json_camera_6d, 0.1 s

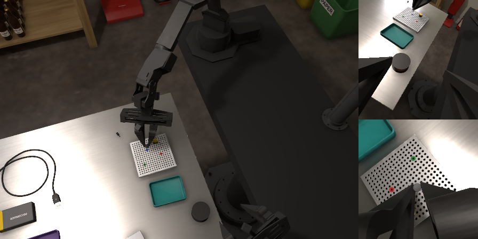R -100 72 944, -5 86 51, -99 -9 5, 9. L 131 235 734, -45 -27 85, 80 -54 25, 66. Camera 1755, 1 -49 -87
{"right": {"position": [-0.100, 0.072, 0.944], "rotation": [-0.087, 0.508, -0.857, -0.995, -0.091, 0.047], "gripper": 0.009}, "left": {"position": [0.131, 0.235, 0.734], "rotation": [-0.394, -0.797, -0.458, 0.802, -0.542, 0.252], "gripper": 0.066}}

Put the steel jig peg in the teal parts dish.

{"right": {"position": [-0.100, 0.071, 0.942], "rotation": [-0.087, 0.508, -0.857, -0.995, -0.091, 0.047], "gripper": 0.005}, "left": {"position": [0.131, 0.234, 0.734], "rotation": [-0.395, -0.796, -0.459, 0.802, -0.542, 0.252], "gripper": 0.066}}
